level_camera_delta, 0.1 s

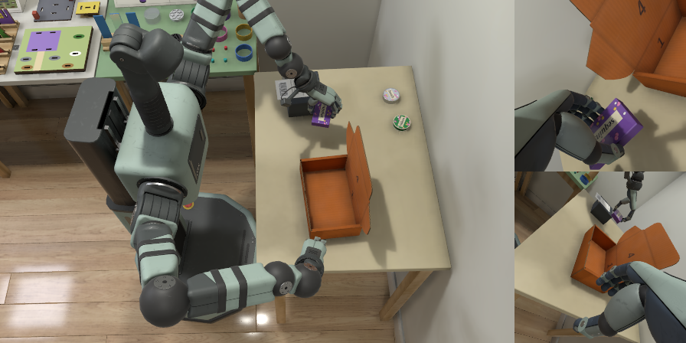R 61 1194 380, 1 100 1, 30 -1 95, 55, tips 13 6 105, 17 73 105, 4 74 106, -10 74 102. L 124 1222 837, 1 100 0, -98 1 22, 47, tips 12 -10 104, 18 -69 106, 3 -70 105, -11 -71 102. Base. Camera 2155, -5 88 47, 100 5 0

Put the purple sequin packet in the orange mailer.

R501500500500500500501t500499499i500500500m500500500r500500500 L496503456500527500485t500488499i500508500m500502500r501501500 B500500500
